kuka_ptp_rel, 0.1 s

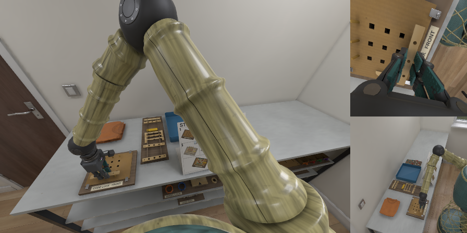R joints 134 -16 47 107 -41 -37 -6, 524 245 912, 0 0 -100, -100 8 0, 17. Torso joints 637. Base. Camera 134 -23 1500, 77 -21 -60, -27 -96 0

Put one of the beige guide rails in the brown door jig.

PTP_REL {A1 -0.07, A2 -0.06, A3 -0.10, A4 -0.02, A5 -0.04, A6 0.10, A7 0.00}
GRIP(0.0)
